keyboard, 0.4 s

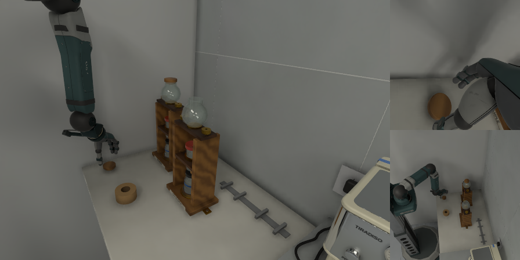R -348 481 765, 0 100 0, 22 0 98, 77, tips 15 1 125, 21 93 126, 4 93 125. Base. Camera 540, 2 41 91, 100 -4 0

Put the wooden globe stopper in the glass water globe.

> f21 s1 x9 thumb 0 5 0 index 0 -4 0 middle 0 -6 0
